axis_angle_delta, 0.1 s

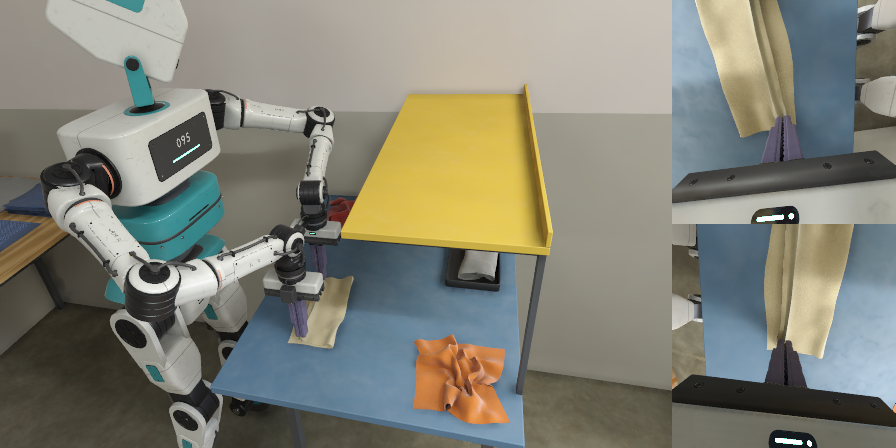R 427 -82 30, 0 0 -100, 99 10 0, 2. L 384 136 28, -1 0 -100, -99 -10 1, 2. Base. Camera 887 -815 841, -36 77 -52, 92 37 -9

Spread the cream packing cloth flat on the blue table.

right position: 0.7 0.0 -0.7; rotation: -0.77 -0.63 0.08 0.3; gripper: 0.0
left position: 0.7 0.1 -0.7; rotation: 1.00 0.03 -0.07 0.3; gripper: 0.4
base: 0.0 0.0 0.0
